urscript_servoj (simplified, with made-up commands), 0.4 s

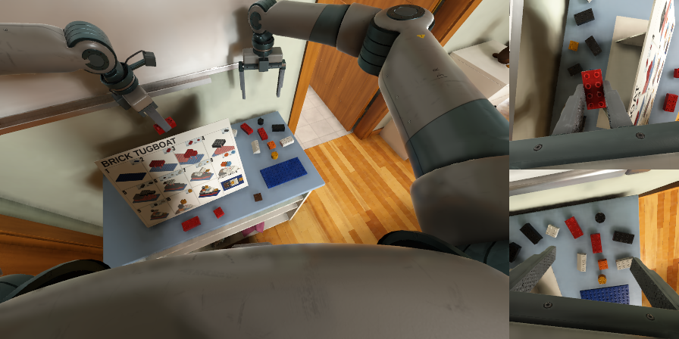R joints 91 14 -99 63 94 -83 49, 743 -84 226, 0 0 -100, 0 -100 0, 128. L joints 108 52 -115 117 89 -67 12, 573 261 268, 15 -9 -98, -79 -61 -6, 30. Torso joints 774. Base. Head -5 61. Camera 122 -4 721, 49 -4 -87, -9 -100 0
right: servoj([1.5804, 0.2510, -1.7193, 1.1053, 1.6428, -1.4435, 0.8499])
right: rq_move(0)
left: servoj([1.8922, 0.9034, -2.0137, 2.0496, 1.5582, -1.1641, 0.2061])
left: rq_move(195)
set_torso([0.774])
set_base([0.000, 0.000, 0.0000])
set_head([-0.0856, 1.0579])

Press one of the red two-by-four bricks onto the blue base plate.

right: servoj([1.5765, 0.2499, -1.7208, 1.1039, 1.6403, -1.4393, 0.8497])
left: servoj([1.9416, 0.6827, -1.9192, 2.0780, 1.6705, -1.2004, 0.3075])
left: rq_move(255)
set_torso([0.777])
set_base([0.000, 0.000, 0.0003])
